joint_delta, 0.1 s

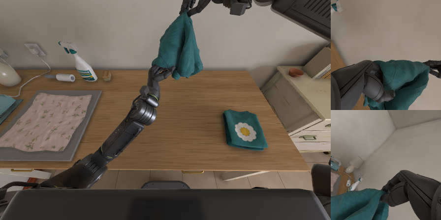R joints 111 49 -91 97 123 -27 -17, 577 -59 1282, 35 55 -76, 41 64 65, 0, tips 11 30 105, 18 43 106, 2 42 107, -10 38 103, -24 40 92. L joints 20 15 -41 124 -35 -40 150, 517 -15 1139, 51 -81 29, -84 -54 0, 27, tips 13 -18 104, 18 -59 105, 4 -58 105, -10 -59 102, -23 -59 92. Torso joints 743. Base. Head 0 54. Camera 126 -1 1403, 58 0 -81, 0 -100 0

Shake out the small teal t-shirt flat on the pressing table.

Rt507538478i497478488m504486492r500500500l500500500 L500500500500500500500493t499497500i500504500m500505500r500505500l500505500 B500500500
